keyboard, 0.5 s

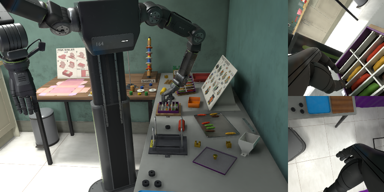R -377 270 711, -37 71 60, 37 71 -60, 81, tips 13 -10 103, 18 89 104, 3 90 105, -11 90 102, -24 88 86. L 110 652 1444, -4 97 -24, 99 1 -12, 10, tips 13 -24 105, 13 -55 105, 5 -37 62, -8 -34 55, -18 -33 50. Base. Camera 716, -2 37 93, 100 6 0

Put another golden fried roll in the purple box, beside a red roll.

R> s1 L> d54 r26 s59 i4 e16 l5
